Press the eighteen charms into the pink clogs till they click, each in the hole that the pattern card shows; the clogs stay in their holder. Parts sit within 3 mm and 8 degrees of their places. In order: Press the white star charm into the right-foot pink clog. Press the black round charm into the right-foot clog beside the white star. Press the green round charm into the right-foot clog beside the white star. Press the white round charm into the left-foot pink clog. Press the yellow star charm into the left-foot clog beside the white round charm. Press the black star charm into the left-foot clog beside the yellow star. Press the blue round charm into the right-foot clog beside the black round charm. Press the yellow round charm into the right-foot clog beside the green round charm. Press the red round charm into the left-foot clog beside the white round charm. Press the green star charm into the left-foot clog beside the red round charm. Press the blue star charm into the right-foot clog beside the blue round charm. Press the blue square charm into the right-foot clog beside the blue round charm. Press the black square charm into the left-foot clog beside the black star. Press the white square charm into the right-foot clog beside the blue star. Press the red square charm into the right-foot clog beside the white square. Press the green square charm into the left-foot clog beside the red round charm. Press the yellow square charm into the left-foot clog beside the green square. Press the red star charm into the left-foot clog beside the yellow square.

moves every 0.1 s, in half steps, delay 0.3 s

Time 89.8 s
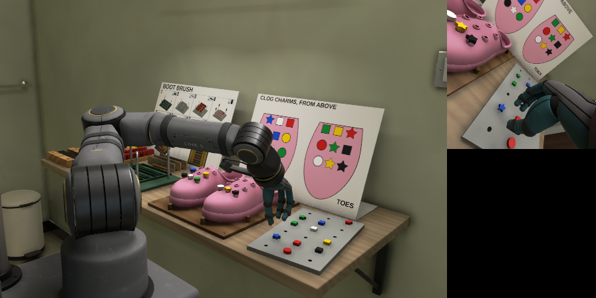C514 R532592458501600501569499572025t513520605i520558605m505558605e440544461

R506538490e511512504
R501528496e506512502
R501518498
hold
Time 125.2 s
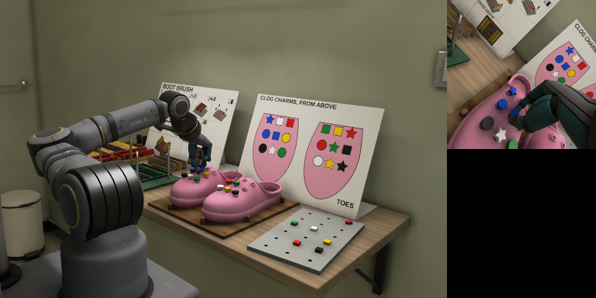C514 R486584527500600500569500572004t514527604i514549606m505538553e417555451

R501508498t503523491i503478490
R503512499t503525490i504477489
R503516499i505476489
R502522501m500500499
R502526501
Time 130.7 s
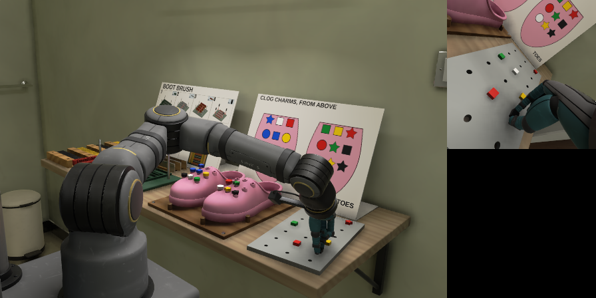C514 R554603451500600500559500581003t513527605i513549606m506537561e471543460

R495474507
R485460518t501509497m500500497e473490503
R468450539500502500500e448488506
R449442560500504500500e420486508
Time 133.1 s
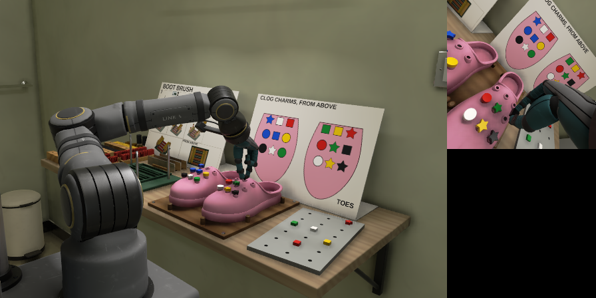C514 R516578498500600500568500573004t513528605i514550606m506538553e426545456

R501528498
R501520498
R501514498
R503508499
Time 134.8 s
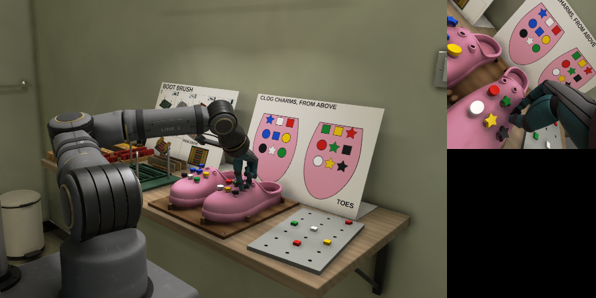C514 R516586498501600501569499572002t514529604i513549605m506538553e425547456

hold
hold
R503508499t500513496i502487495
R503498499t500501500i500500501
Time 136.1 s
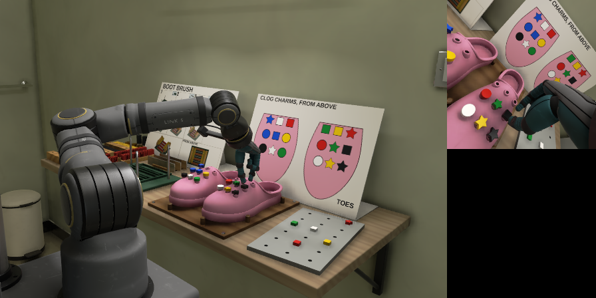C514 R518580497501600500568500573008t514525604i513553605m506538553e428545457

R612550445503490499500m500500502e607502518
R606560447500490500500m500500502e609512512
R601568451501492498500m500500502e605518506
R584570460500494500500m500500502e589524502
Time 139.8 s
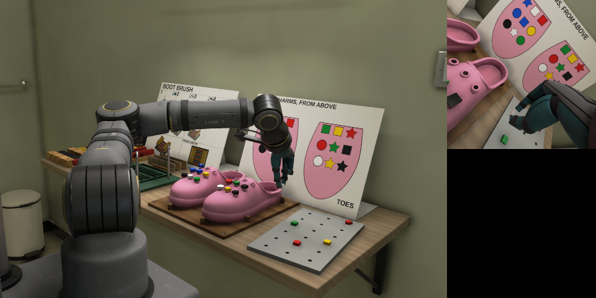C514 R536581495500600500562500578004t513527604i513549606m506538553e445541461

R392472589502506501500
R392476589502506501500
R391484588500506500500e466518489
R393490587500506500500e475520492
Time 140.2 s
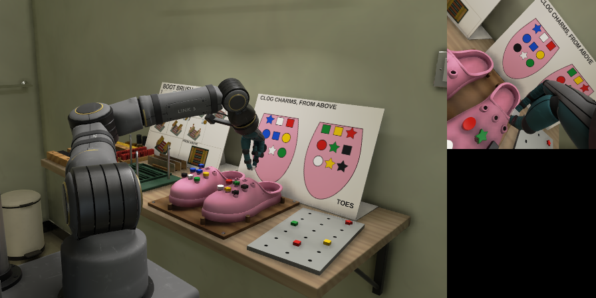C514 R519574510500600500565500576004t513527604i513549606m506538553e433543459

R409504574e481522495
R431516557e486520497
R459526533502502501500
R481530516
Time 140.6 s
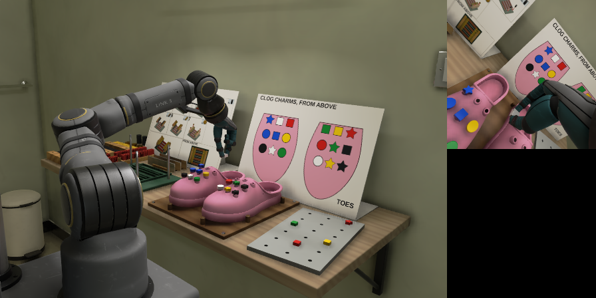C514 R501571525500600500568500573004t513527604i513549606m506538553e427546456

R494524504
hold
hold
hold
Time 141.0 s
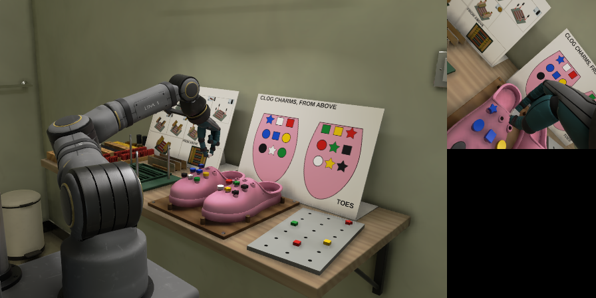C514 R491574533500600500569500572004t513527604i513549606m506538553e425549456

hold
R504512501
R504524501
R504532501
R503528499
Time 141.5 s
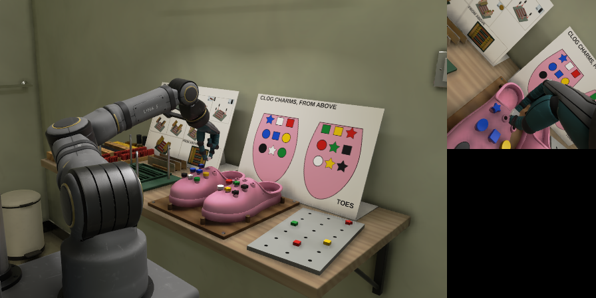C514 R491576533500600500569500572004t513527604i513549606m506538553e424550456

R503520499
R503514499
hold
hold
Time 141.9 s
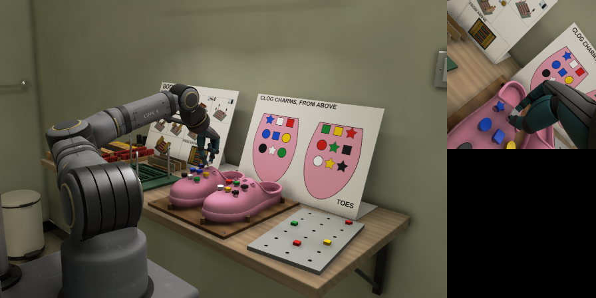C514 R491580533500600500569500572004t513527604i513549606m506538553e424551456

hold
R503504499t502510497i502490496
R501508498t503518494i503483493m500500501
R501512498t503523490i504478489
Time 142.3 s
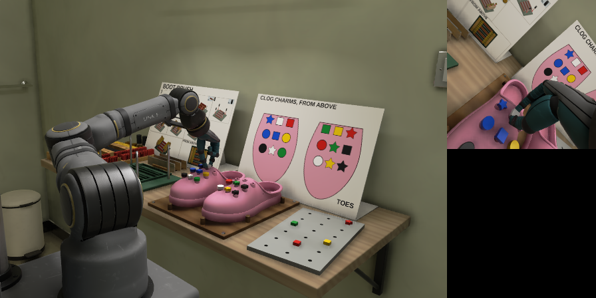C514 R491582533500600500569500572004t513527604i513549606m506538553e424552456

R500518500t503524490
R500522500m500500499
R502526501e501518503
R502526501
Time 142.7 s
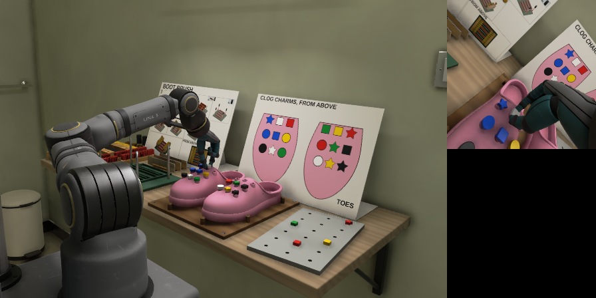C514 R491582533500600500569500572003t513528604i513548605m506538554e423552456

hold
Rt502523490i503478489
hold
hold
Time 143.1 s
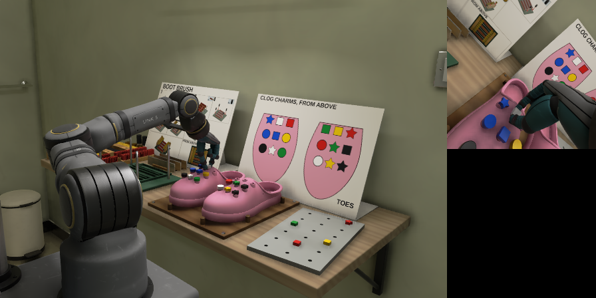C514 R491584533501600501569499572003t513528604i515548605m506538553e423554456

hold
R500508500t501512497i501488496
R500498500t501500500i500499500
R502490501t500499500i500501500
R503482499t501499500i501501500
R508466490t500498500i500502500
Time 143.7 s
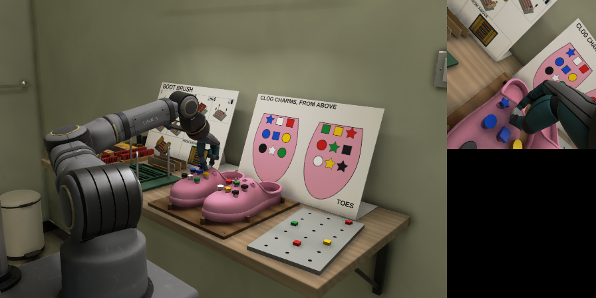C514 R491584533500600501569499572003t513528604i514548605m506538553e423554456

R518454477t500498500i500502500
R540454447500498500500t500496500i500506500m500499504e501474498
R562462417500496500500t500497500i499505500m500498506e498472495
R578478393500494500500i499504500m500499507e498474495
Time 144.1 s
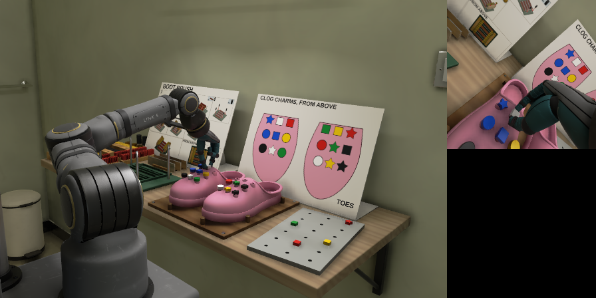C514 R491582533500600500569500572007t513525604i514550605m506538553e424552456

R585490381500494500500i499502500m500500505e503474497
R588502378498494499500m500500502e513472501
R588510378498494499500m500500502e523474507
R590518378497494501500e534478513
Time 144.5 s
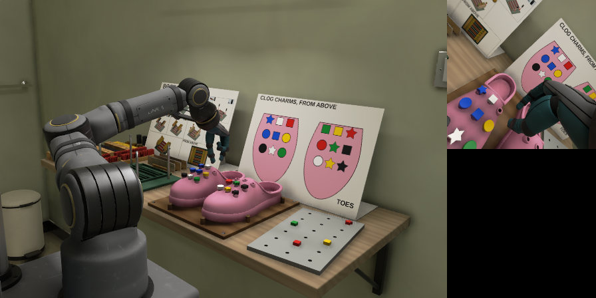C514 R500575522500600501568500574011t513522604i513556605m506536558e423548455

R588522379499494502500m500500502e543478517
R588528379499494502500e555478519
R587532381500494500500e566476519
R587538381498494499500e576480521
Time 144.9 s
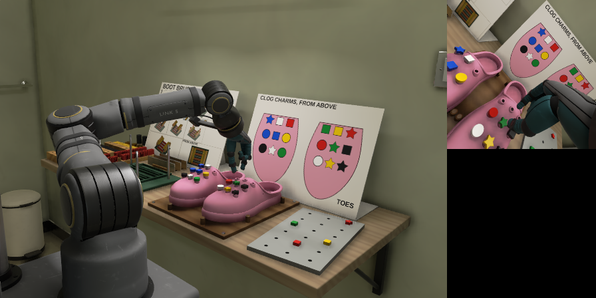C514 R514576502500600500565500576012t513522604i513557605m506536561e426543455

R586546383498494499500e586484521
R583556386498494499500e595492520
R577566395e599500515
R564572413500496500500e590508511
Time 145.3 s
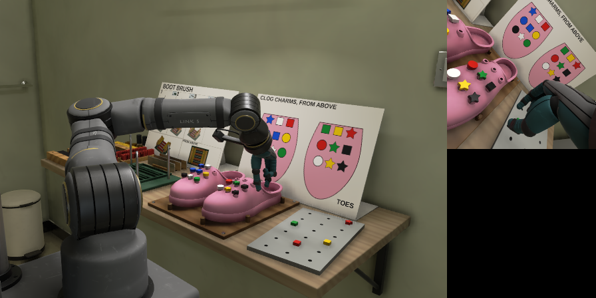C514 R527581482500600500562500578012t513522604i513557605m506536562e436540459

R547572435e572516509
R529566460
R515556478
R505544491
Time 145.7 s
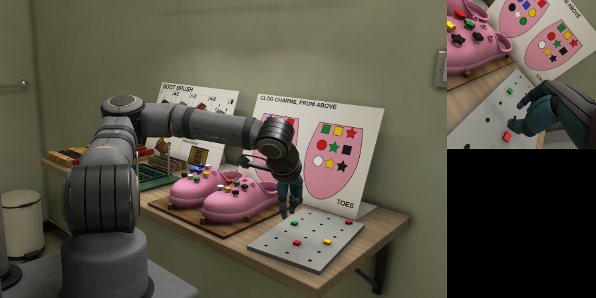C514 R540591464500600500560500580012t513522604i513557605m506536562e452539461

R503532497
hold
hold
R500502500
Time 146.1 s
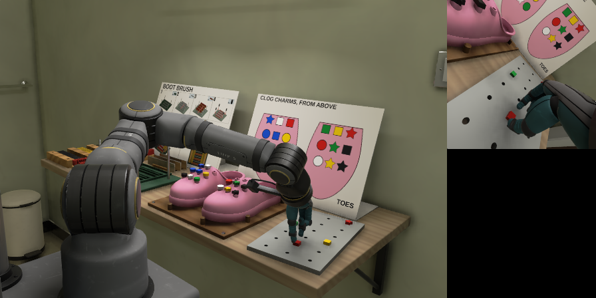C514 R544601459500600500559500581012t513522604i513557605m506536562e458542462

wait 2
Rt500504500i500495500
hold
R500504500t500504500
Rt500504500i501494500
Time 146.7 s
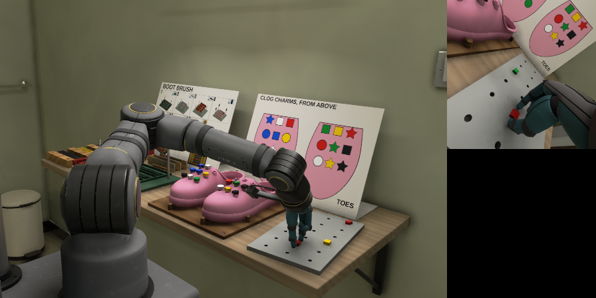C514 R544603459500600500559500581012t513522604i513557605m506536562e459542462

Ri501494500
Rt500503500i501494500
Rt500498500i501492499
Ri501492499
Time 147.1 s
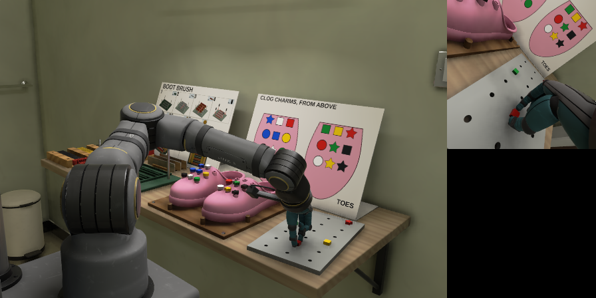C514 R544603459500600500559500581007t513526604i513553606m506536562e458542462

Rt500504499i501493498
Rt501511498i502492497m500500498
Rt501512497i501492497m500500497
hold
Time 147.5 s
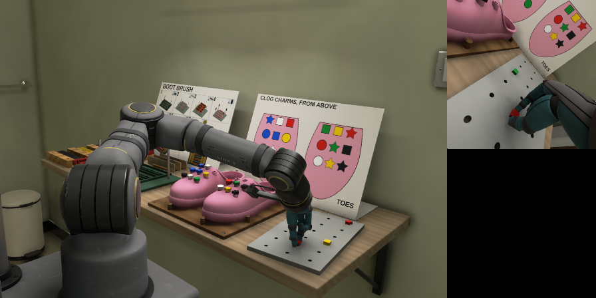C514 R544603459500600500559500581006t513525605i513549606m506536562e458542462

R499498497i501490497m500500497
R501486498m500500497
R495474507
R485460522
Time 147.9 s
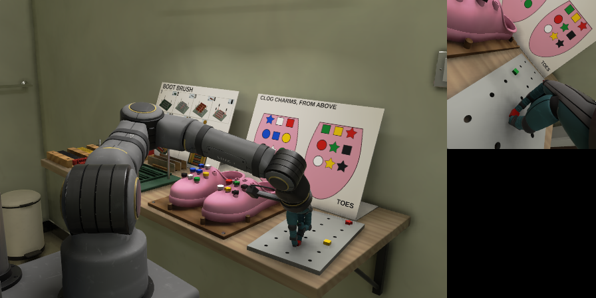C514 R544603459500600500559500581003t513527604i513549606m506536560e458542462

R470448544500502500500m500500497e446490496
R452438567500504500500e424490492
R441432586e408494488
R432430598500504500500m500501498e406494483
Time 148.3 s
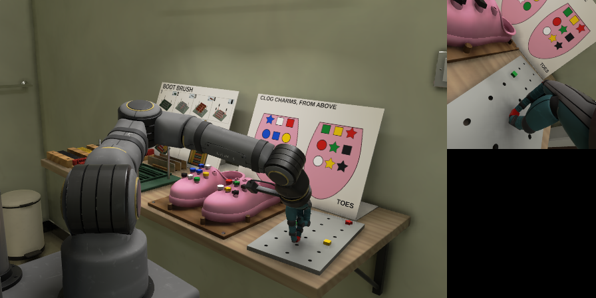C514 R543600460500600500559500581003t513527604i513549606m506537557e457541462

R428434603500506500500e412498479
R428436603500506500500e421502478
R427440605502506501500e431506478
R427442605502506501500e443510480
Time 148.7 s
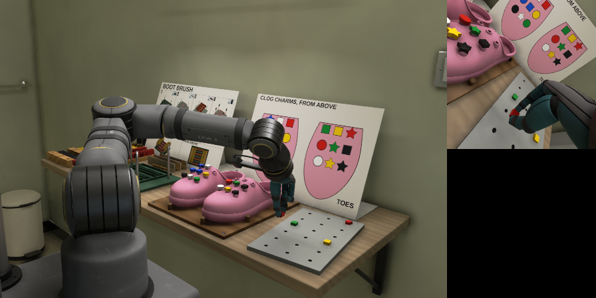C514 R534590473500600500561500579003t513527604i513549606m506537554e443539460

R426446607502506501500e453510482
R426448608500506500500e463512486
R425454610500506500500e472512489
R423460610500506500500e481514495
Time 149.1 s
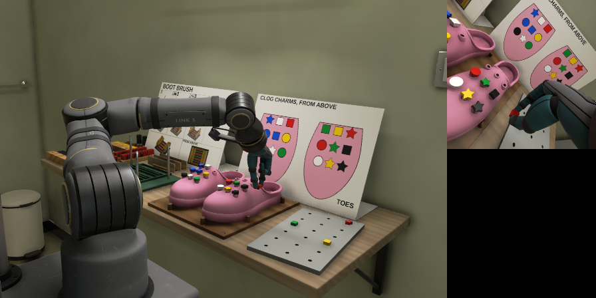C514 R522579490500600500564500577004t513527604i513549606m506538553e431540457

R422468611502506501500e486516497
R421482611502506501500e495518502
R431504600e499520504
R448526574502504501500e500524506
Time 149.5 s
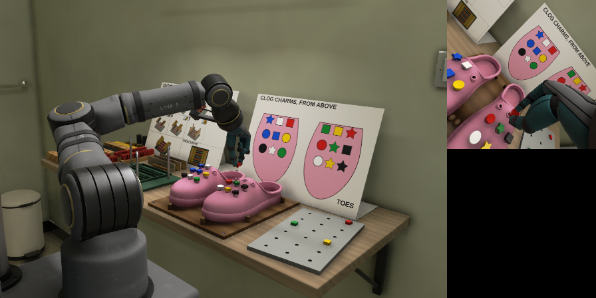C514 R510571508500600499567500575004t513527604i513549606m506538553e426542455

R469540546e495526502
R485544522e495522502
R497534507e494518500
hold
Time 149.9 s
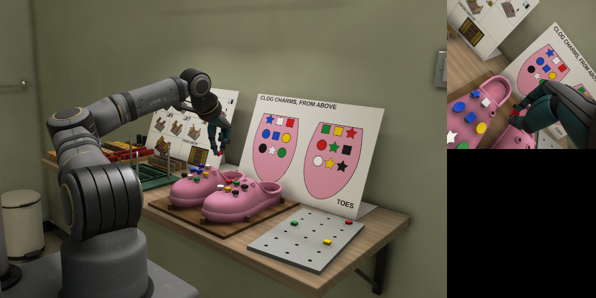C514 R498571525500600499569500573004t513527604i513549606m506538553e425545456

hold
hold
hold
R503512499
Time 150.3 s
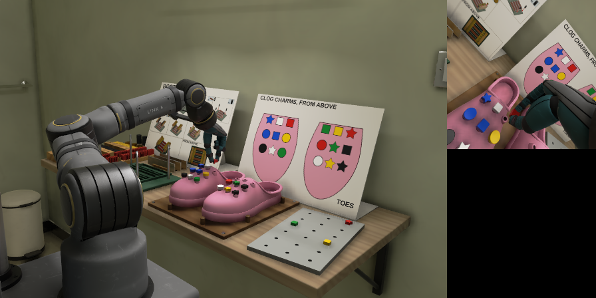C514 R496577528500600500569500572004t513527604i513549606m506538553e424549456

R504526501
R504532501
R504528501
R503520499
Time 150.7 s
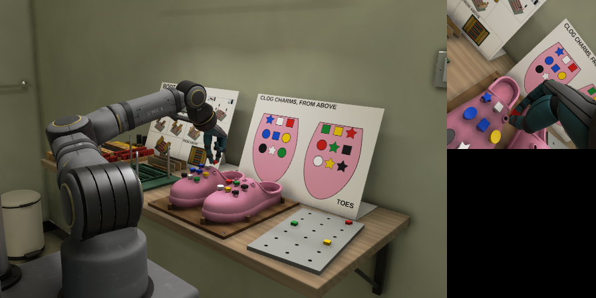C514 R496578528500600500569500572004t513527604i513549606m506538553e424549456

R501514498
hold
hold
hold
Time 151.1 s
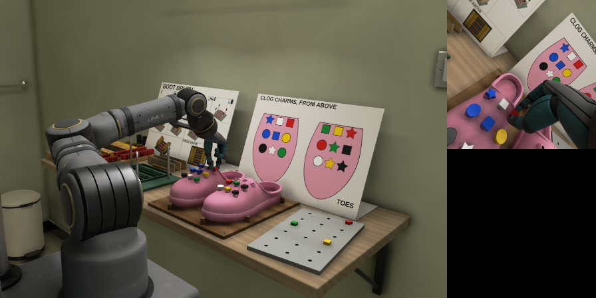C514 R496582528500600500569500572004t513527604i513549606m506538553e424551456

R502504501t501512497i502488496
R502508501t502519493i504481492
R503512499t503525490i505476488
R503518499
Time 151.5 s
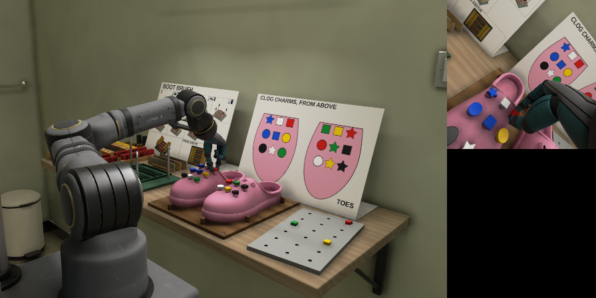C514 R496583528500600500569500572004t513527604i513549606m506538553e424551456

R503522499i505476488
R502526501
R502526501
hold
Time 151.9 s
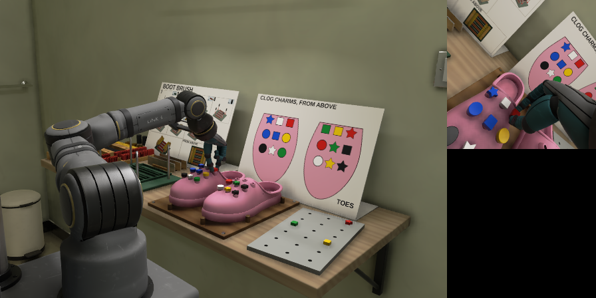C514 R496584528500600501569499572003t513527604i513547606m506538553e423551456

hold
R502508501t502519493i504481492
R503498499t500507498i501493498e500504500
R503490499t500499500i500501500e502500501
R503482499t500499500i500501500e502500501
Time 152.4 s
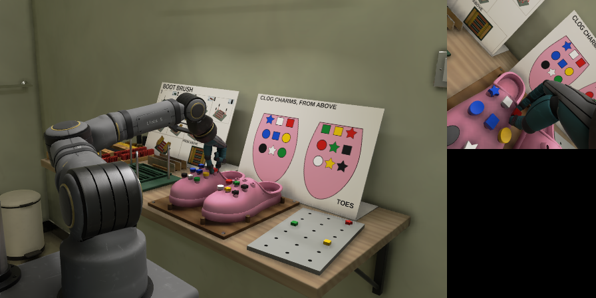C514 R496585528500600501569499572003t513527604i513547605m506538553e423552456

R509468493t500498500i500501500
R522456483500498500500t500498500i500502500
R548452461500496500500t500495500i499507499m500500501
R573458440500494500500t500496500m500499504
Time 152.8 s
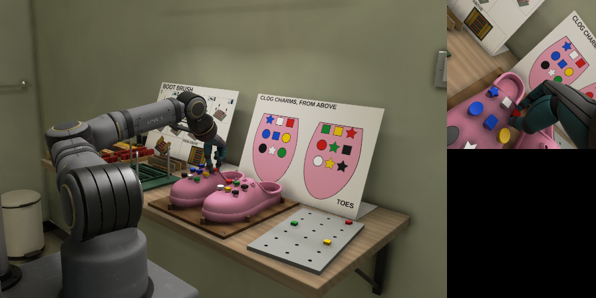C514 R496584528500600500569500572006t513525605i513549606m506538553e424552456

R592468422500494500500t500498500e534468511
R602480415500492500500i500503500m499499506e544472515
R608492411500492500500t500501500
R608502411500492500500m500500504
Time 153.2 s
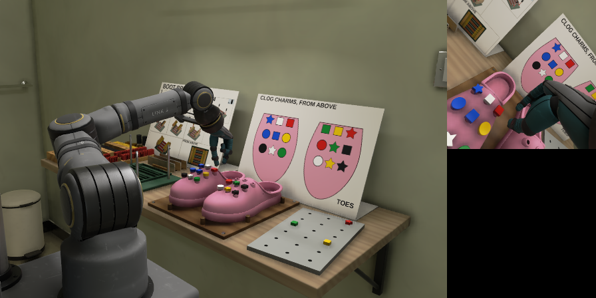C514 R502577523500600500568500573012t512521605i513554605m506537554e426547456

R608514411500494500500m500500502e563476516
R605524412498494499500m500500502e569484516
R602538413498494499500e575492516
R598552418500492500500e578498515
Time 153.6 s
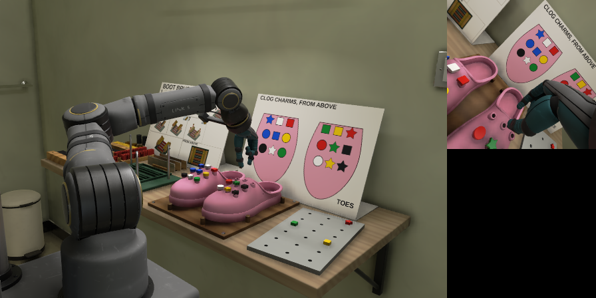C514 R519574509500600500564500576013t512521605i513557605m505536560e433542458

R589570425500494500500e576510514
R577586435500494500500e572520513
R555592453e554526510
R536588469e538528508
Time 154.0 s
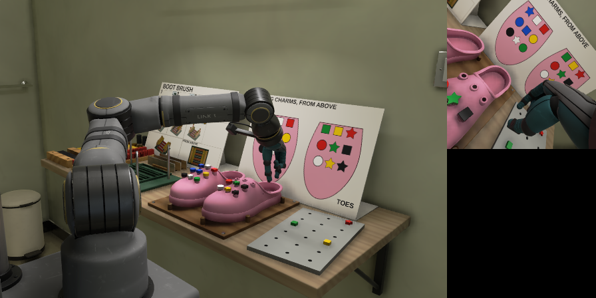C514 R535580495500600500561500579012t512522605i513557605m505536562e445540461

R519574484e517528507
R510558491e509526505
R503542497
R501530498
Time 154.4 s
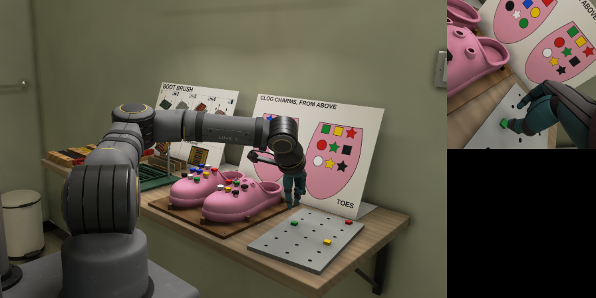C514 R546594486499600500559500581012t512522605i513557605m505536562e455543462

hold
R501508498
hold
hold
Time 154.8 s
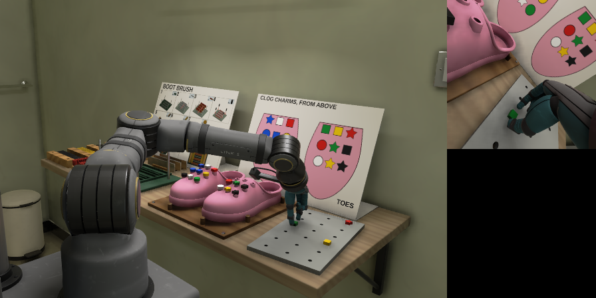C514 R547603485500600500559500581012t512522605i513557605m505536562e456547463

Rt500503500i500498500
Rt500505500i500496500
hold
Rt500506500i500495500
Rt500505500i500495500
Rt500506500i500495500
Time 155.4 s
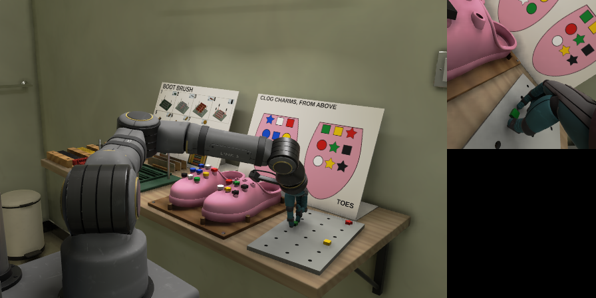C514 R547603485500600500559500581011t513523605i513556605m505536562e456547463

Rt500506500i501495500
Rt500504499i500498499
Rt500507497i501494498m500500499
Rt501510496i501491497m500500497
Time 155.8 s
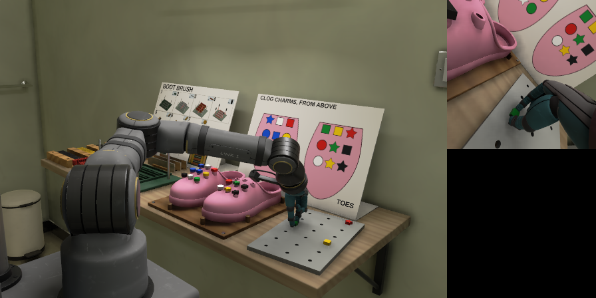C514 R547603485500600500559500580005t513527605i513552606m505536562e456547463

hold
Rt501510497m500500497
Rm500500497
R500490500
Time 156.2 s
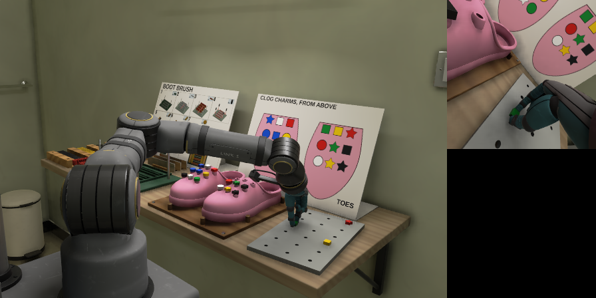C514 R547603485500600500559500580003t513528605i513550605m505536561e456547463

R499478502m500500497
R490458509
R478442519500502500500
R457426533500504500500m500500498e452476492
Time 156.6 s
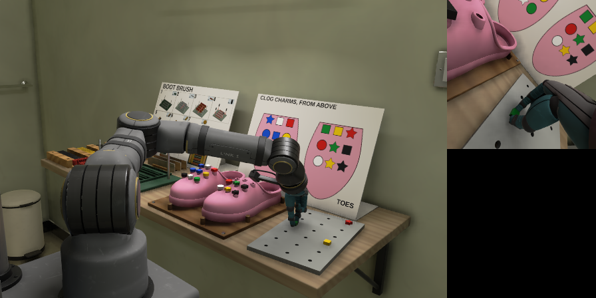C514 R547603485500600500559500581003t513528605i513550605m505536557e456547463

R441410548500506500500e436474488
R426402557500508500500e427476484
R417402564500508500500m500501498e426480482
R414406567500510500500e428488481
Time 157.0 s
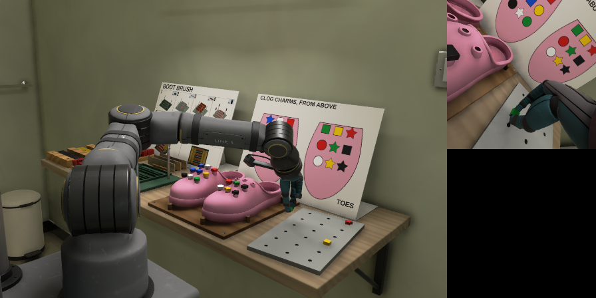C514 R542593489500600500560500580003t513528604i513550606m505537555e452543462

R409414570500510500500e434494481
R405428575500510500500e439502481
R402450576500510500500e444510483
R420488561
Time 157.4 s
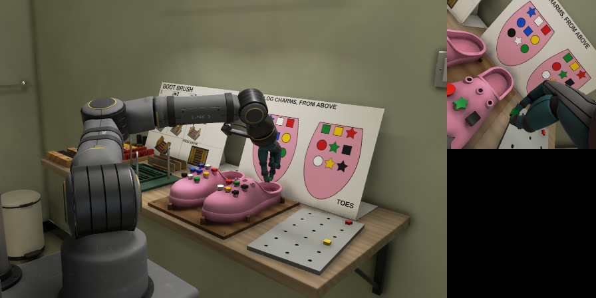C514 R529577499500600500564500577003t513528604i513550606m505537553e440540460

R445522543501506503500
R474542522
R490542509
R499528502500500500500
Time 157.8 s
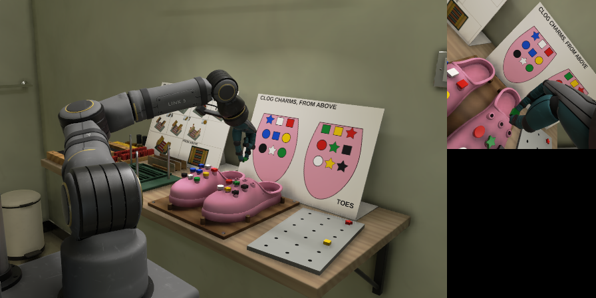C514 R514570511501600499568500573003t513528604i513550606m505538553e431541457

R503514499
hold
hold
hold
